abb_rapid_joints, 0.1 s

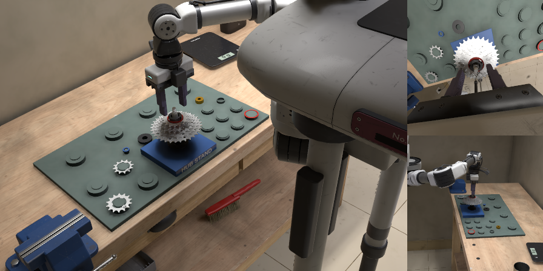R joints 65 106 -77 124 111 -90 65, 623 3 166, 0 1 -100, -8 -100 -1, 51. Torso joints 661. Base. Camera -149 628 840, 57 -54 -62, -71 -70 -6
MoveAbsJ [65.0,106.4,-77.4,123.5,110.6,-90.4,65.3], vmax, fine, tool0;
g_MoveTo 50.6;
Set_torso [661.4];
Set_base [0.0,0.0,0.0];

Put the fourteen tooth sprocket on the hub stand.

MoveAbsJ [61.6,108.0,-75.9,122.9,113.1,-91.2,69.3], vmax, fine, tool0;
g_MoveTo 71.6;
